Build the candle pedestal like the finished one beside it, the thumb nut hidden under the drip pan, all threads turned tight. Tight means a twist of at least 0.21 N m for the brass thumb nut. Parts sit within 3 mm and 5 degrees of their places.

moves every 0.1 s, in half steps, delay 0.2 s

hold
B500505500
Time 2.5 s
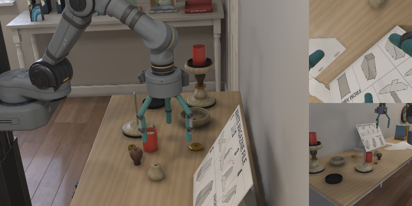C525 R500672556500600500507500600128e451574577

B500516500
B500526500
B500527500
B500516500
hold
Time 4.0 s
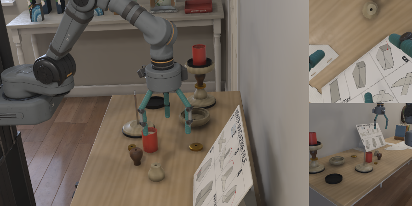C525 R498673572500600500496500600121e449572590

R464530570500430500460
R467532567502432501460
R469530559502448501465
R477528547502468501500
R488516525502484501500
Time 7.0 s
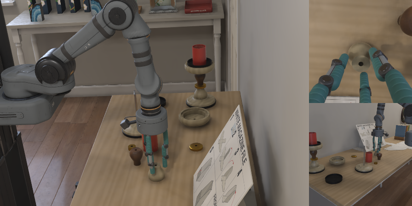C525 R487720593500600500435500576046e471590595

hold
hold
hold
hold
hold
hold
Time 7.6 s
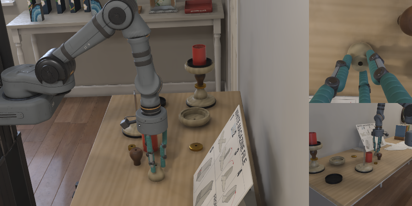C525 R487720592500600500435500576033e471589595

hold
hold
hold
R498470506
R497438515
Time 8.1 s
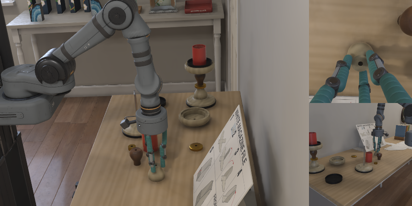C525 R487720592500600500435500576032e471589595

R492420533
R489416551
R489418565
R485426575
R482434582
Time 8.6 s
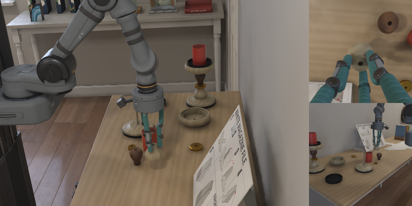C525 R485699603501600500436501576032e457574604

R482438587
R482444590
R483448592
R481452596
R482456597
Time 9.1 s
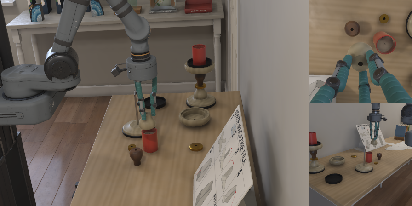C525 R480683626500600500435501576032e442565619

R481460599
R481464599
R480470600
R481478599
R484490584
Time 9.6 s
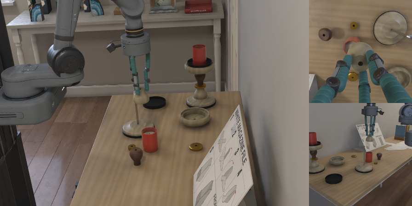C525 R474672653500600500435500576032e433563631

R488498564
R494502534
hold
hold
hold
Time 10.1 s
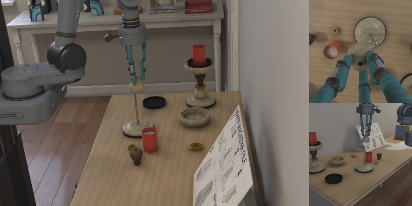C525 R471671668500600500435500576032e433563639

hold
hold
R489504527
R478510550
R479518549
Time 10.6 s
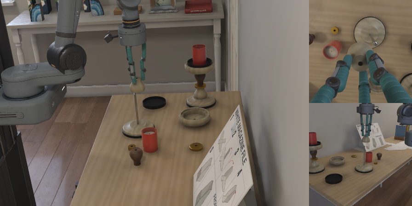C525 R471671669499600500435499576032e433563640

R486522531
R495522511
R500518500
hold
hold
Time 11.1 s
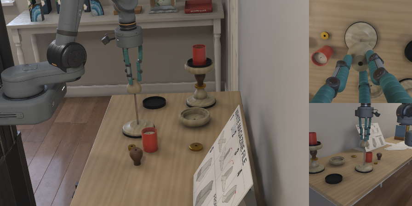C525 R467677677500600500435500576032e435564646

hold
R500530500
R500562500
R499578502
R497582501
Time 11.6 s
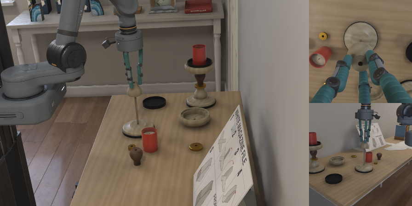C525 R467683677500600500435500576032e439566650

R498582499
R498582499
R497578501
R497568501
R497546501
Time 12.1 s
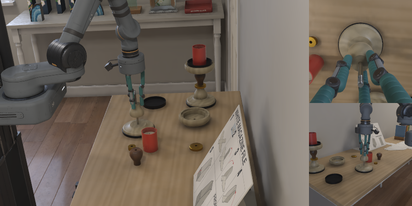C525 R468706677500600500436500576032e452577662

R497526498
hold
R497504498
hold
hold
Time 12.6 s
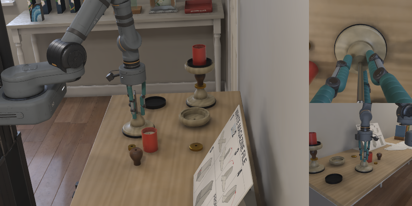C525 R468712677500600500435500576032e456582666

R500500500500500500500
hold
hold
hold
R500500500500500500514
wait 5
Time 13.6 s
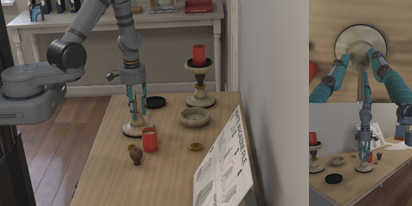C525 R468712677500600500435500576046e456582666

R500492500
R498474499
R498450499500500500526
R498422499
R502402497
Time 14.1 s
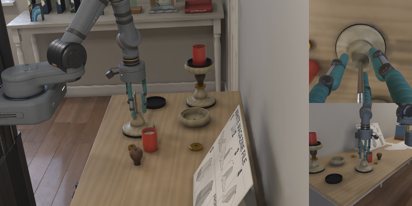C525 R467706677500600500435500576046e452578662

R513394492
R530408477
R559440456
R579476440
R587512436
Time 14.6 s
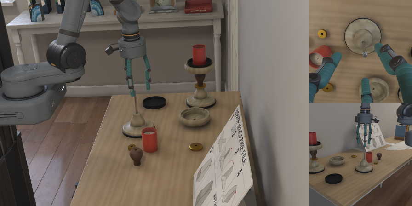C525 R474682672500600500435500576072e442567646

R586534435
R583548438
R579556440
R576564443
R574568444
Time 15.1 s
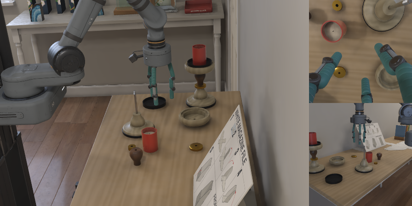C525 R499693653499600500435499576072e460575639

R572572448
R569574448
R567578451
R559578456
R548568465
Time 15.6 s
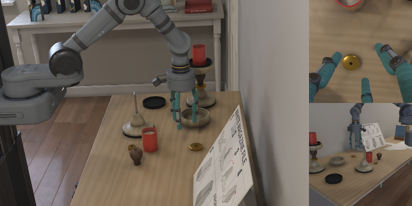C525 R516711641499600500435499576072e478594632

R533548477
R515524489
hold
R500500500
hold
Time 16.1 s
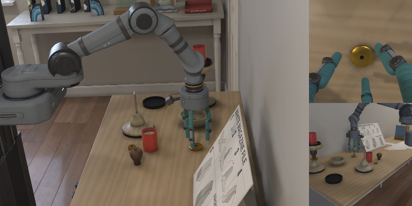C525 R523722636500600500435500576072e485604629

R502508501500500500489
R499524504
R499534504
R501532503
R500522500
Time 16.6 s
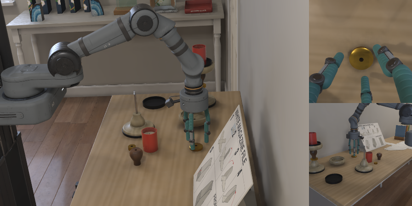C525 R523726636500600500435500576061e486608630

hold
hold
hold
R500500500500500500479
hold
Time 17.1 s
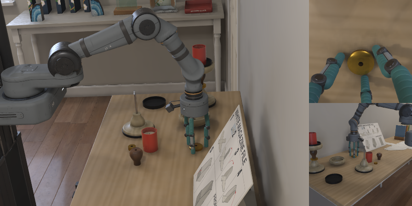C525 R523729636500600500435500576061e487610630

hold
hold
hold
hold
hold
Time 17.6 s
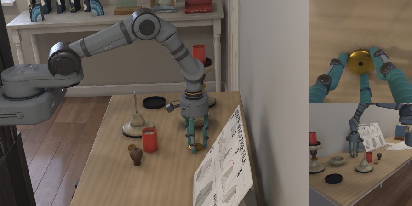C525 R523729636500600500435500576049e487610630

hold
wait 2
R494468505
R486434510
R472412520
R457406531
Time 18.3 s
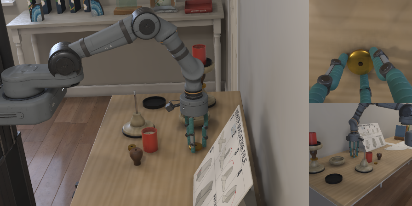C525 R523724637500600500435500576049e484603630

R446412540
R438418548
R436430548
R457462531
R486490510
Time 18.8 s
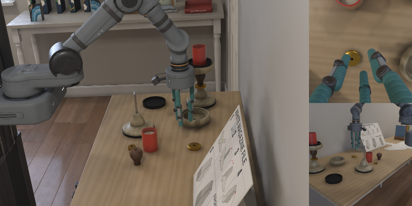C525 R507699648501600500435500576040e468582636

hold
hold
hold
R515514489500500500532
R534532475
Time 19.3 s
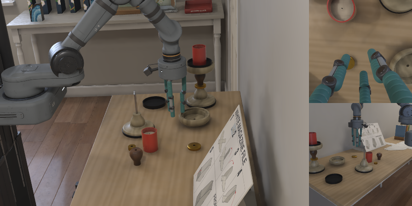C525 R506698649500600500435500576040e467581636

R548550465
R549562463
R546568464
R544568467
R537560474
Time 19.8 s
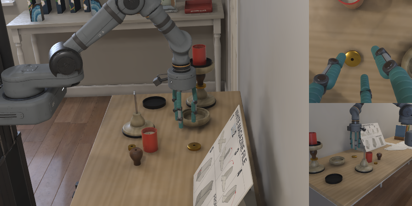C525 R516710641499600500435499576065e479595632

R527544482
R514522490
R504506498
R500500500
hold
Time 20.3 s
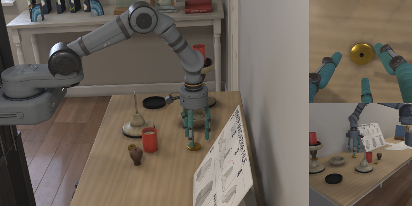C525 R523721636499600500435499576072e484604629

R499502502
R493518503
R488532507500500500489
R491534506
R498526503
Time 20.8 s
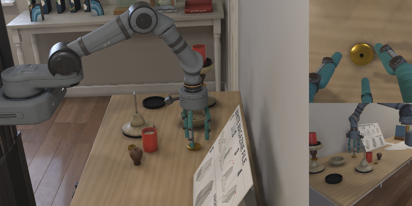C525 R522724637500600500435500576072e485606630

R500514500
hold
R500500500
R500500500500500500479
hold
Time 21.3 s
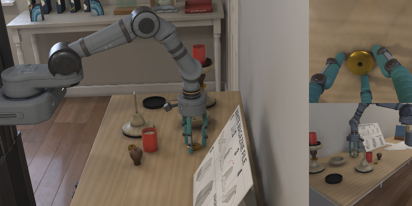C525 R521729637500600500435500576061e486609631

hold
hold
hold
hold
hold
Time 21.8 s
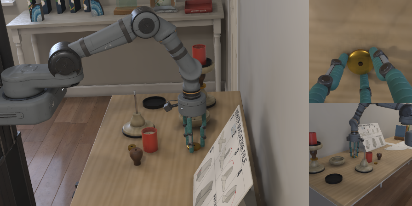C525 R521729637500600500435500576048e486609631

R500500500500500500490
hold
hold
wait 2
R495468504
R489434509
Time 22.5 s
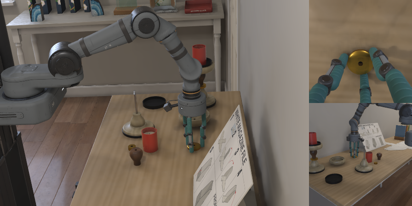C525 R521729637500600500436500576047e486609631

R474412521
R458406530
R447410539
R440418546
R433426551
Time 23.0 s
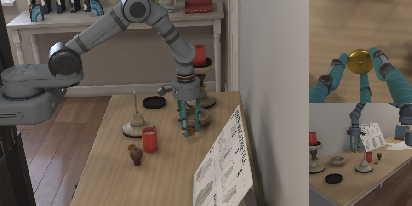C525 R515709642501600500436500576047e475589633

R430430554
R426436556
R422444558
R419452561
R416456563
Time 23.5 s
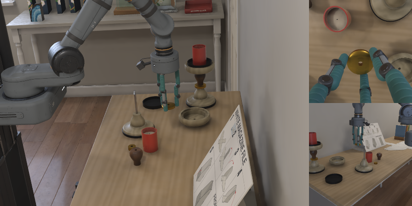C525 R496690656501600500435500576047e456573640

R414466565
R416476563
R427492554
R445506542
R470508523
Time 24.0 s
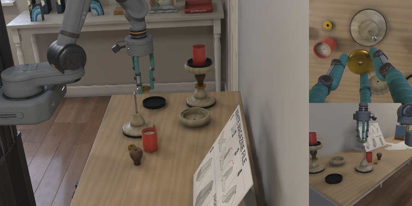C525 R471681674501600500436500576047e439566647

hold
R500498500
hold
R500500500
R500506500
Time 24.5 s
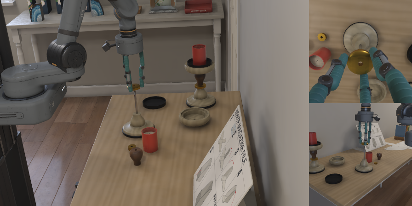C525 R467682677500600500435500576047e438566649

R501514498
R501516498
R500512500
R499506502
hold
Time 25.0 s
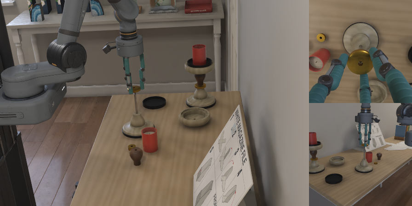C525 R467685677500600500436500576047e440567651

hold
hold
R500522500
R500548500
R500564500
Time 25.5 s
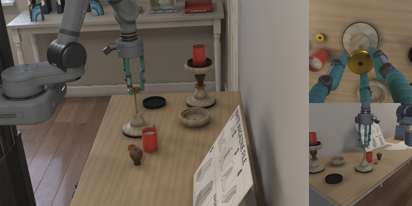C525 R467688677500600500435500576047e441568652

R497568501
R497566501
R497560501
R497546501
R497528501
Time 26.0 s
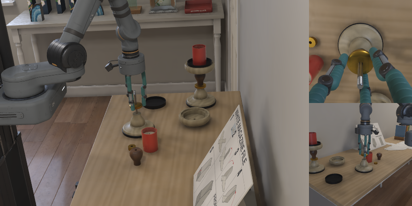C525 R468706677500600500436500576047e452577662

R497510501
hold
hold
R497500501500498500514
hold
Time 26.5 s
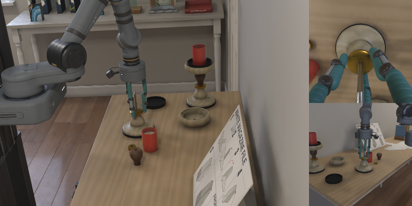C525 R468709677500600500436500577047e454580664

hold
hold
hold
hold
R500488500
R500468500
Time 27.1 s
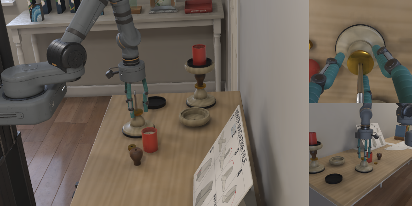C525 R467710677500600500435500576061e454580664

R502450487500500500508
R500440464
R502452433
R504482406
R502508390
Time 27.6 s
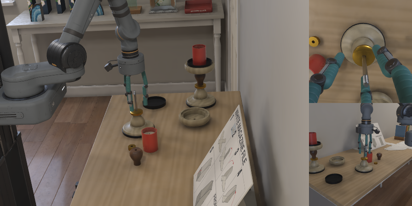C525 R467697669500600500435500576069e447571652

R502520387e520506417
R502524390e521514413
R502526387e519518416
R502528390e517522415
R503532393e514526412
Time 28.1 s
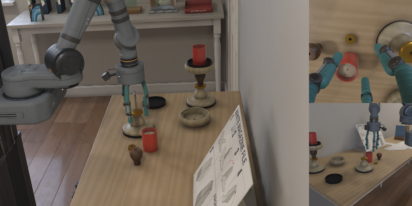C525 R468701642500600500435500576069e452573630

R502532402e510526422
R500528418500502500500e505524433
R501518450e499516456
R500508478
hold
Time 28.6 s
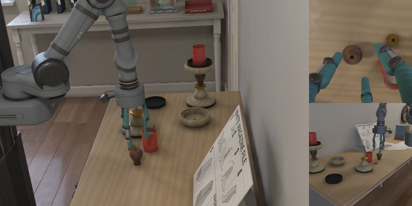C525 R469710616500600501435500576069e454579611

hold
hold
R501528498500500500490
R503556499
R503558499
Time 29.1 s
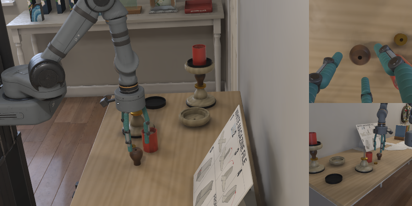C525 R469712615500600500435500576069e456581611

R502542501
R499520502
hold
R500500500
R500500500500500500479
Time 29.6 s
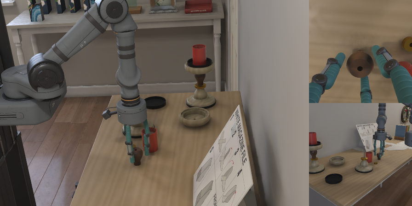C525 R469722615500600500435500576059e463590613

hold
R498500499
hold
hold
hold
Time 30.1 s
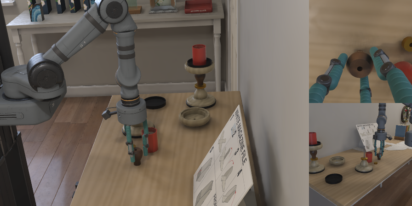C525 R469722615500600500435500576045e463590613

hold
R500500500500500500490
hold
hold
hold
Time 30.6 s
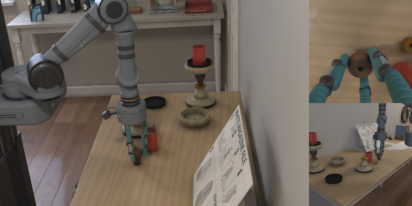C525 R469722615500600500435500576044e463590613

hold
R501470506
R501438513e451448493
R500418529e437438500
R497412544e433436510
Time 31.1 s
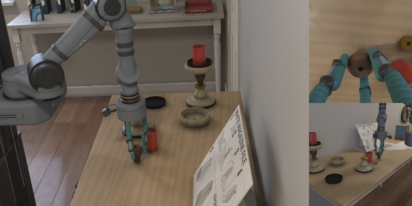C525 R470715617500600500435500576044e457584612

R499414558
R500420568
R499426577
R499432584
R499438587
